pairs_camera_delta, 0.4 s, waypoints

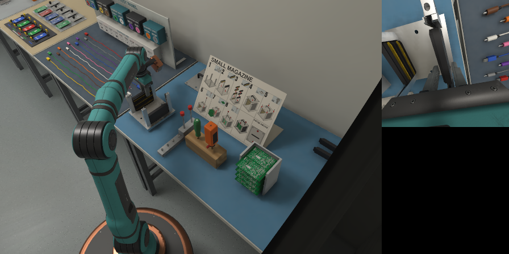R -231 -179 1547, 8 64 76, -67 -54 52, 30. Base. Camera 1142, -8 -65 -76

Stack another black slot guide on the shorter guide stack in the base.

position x=+1 y=-11 z=-15 rotation rx=-0.5 ry=+0.3 rz=-0.5 | base forward=+0 left=+0 turn_left=+0.0
